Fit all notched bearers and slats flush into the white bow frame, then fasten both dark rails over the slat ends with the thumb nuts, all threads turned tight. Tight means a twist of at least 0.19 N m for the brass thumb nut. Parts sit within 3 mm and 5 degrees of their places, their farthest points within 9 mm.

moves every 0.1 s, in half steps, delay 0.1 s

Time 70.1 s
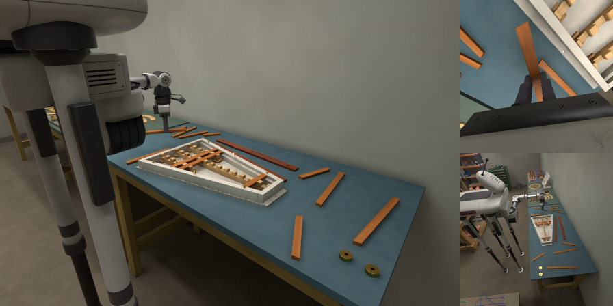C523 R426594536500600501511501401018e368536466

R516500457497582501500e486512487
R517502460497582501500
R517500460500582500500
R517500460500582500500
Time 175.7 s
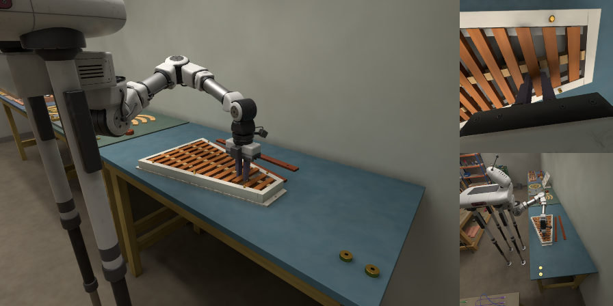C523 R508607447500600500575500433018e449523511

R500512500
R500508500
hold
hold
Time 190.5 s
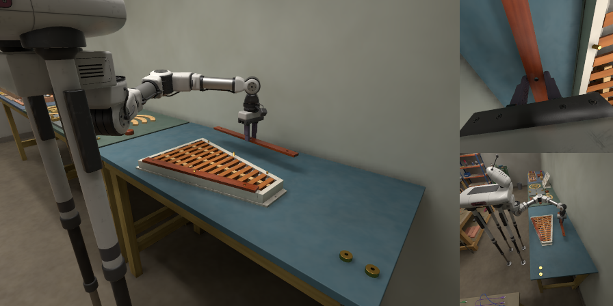C523 R517596518500600501425500434031e426534521

R438500411497512501500
R445510420497510501500
R455516437497506501500
R468522454499504502500
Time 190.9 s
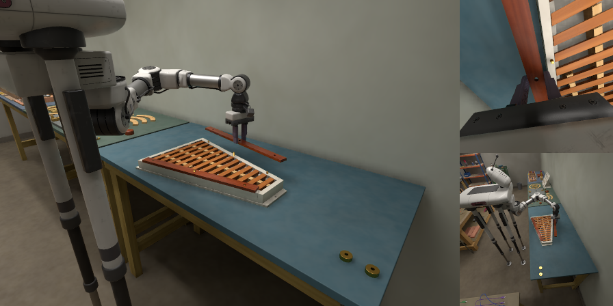C523 R505595501500600500420500440031e417532522

R481524472
R492520488
R497512497
hold
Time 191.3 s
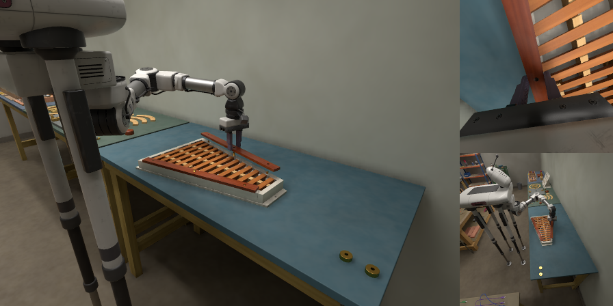C523 R502599496499600500419499441031e416534522

hold
hold
R500502500501502498500
R499506502
R499510502
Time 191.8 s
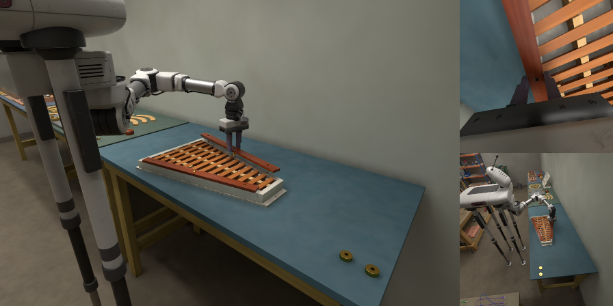C523 R502600496500600500419500442031e416534522

R500514500
R501516498
R500518500
R500518500
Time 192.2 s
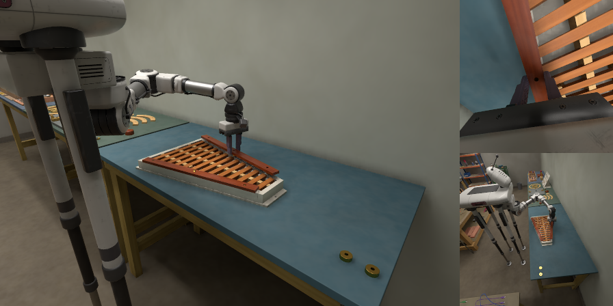C523 R502603496500600500419500442031e416536522

R500516500
R500510500
R500504500
hold
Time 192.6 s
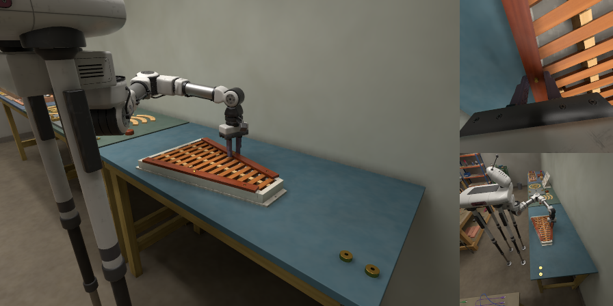C523 R502606496500600500419500442031e416537522

hold
R500502500500500500510
hold
hold
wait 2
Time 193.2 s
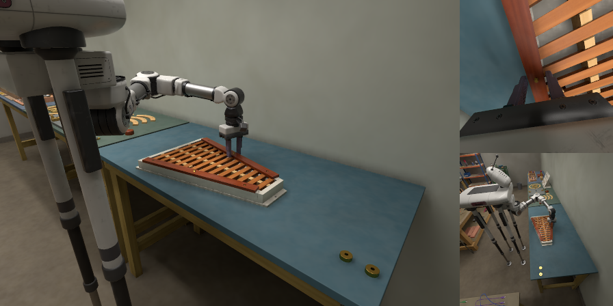C523 R502606496500600500419500442041e416537522

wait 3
R500484500
R500466500
R500450500
R500448500
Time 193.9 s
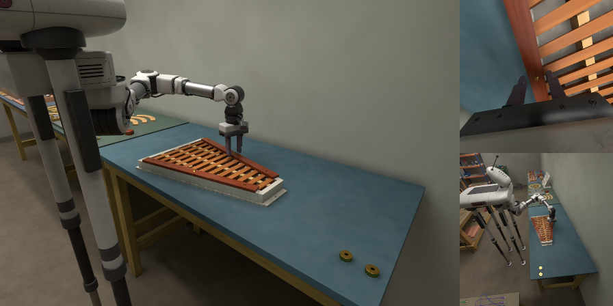C523 R502602496500600500419500442041e416534522

R500464500
hold
hold
hold
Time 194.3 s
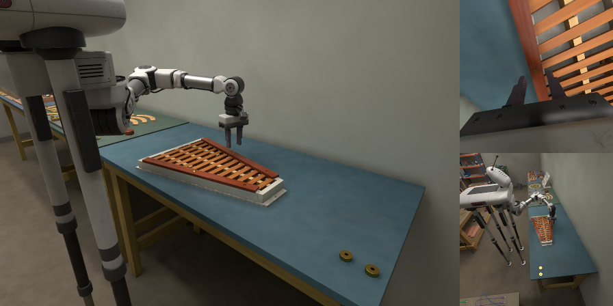C523 R502596496500600500419500442041e416532522

B497498500
B489491500
B478481500
B468472500
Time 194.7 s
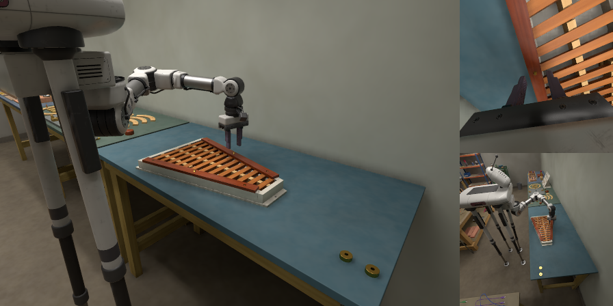C523 R501596491500600500419500442041e415532516

B461466500
B459464500
B461466500
B467471500
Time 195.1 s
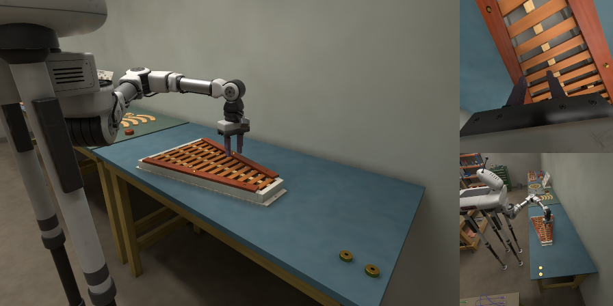C523 R501596469500600500419500442041e415532495

B476480500
B488490500
hold
hold
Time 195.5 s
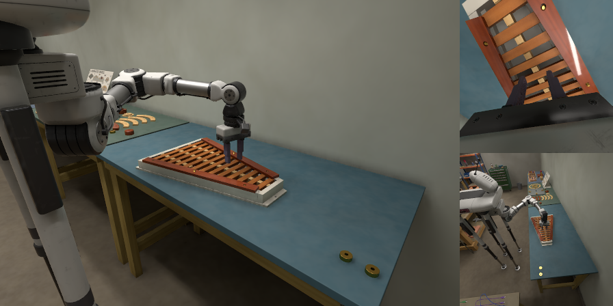C523 R501595460500600500419500442041e415532486

hold
hold
hold
hold
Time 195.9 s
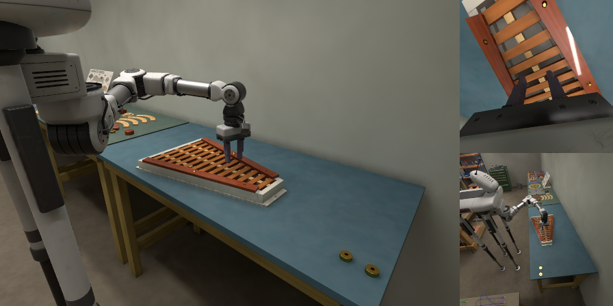C523 R501596461500600500419500442041e415532487

R512498481500496500504
R528496460500488500500
R548496433500476500500
R559498418500464500500
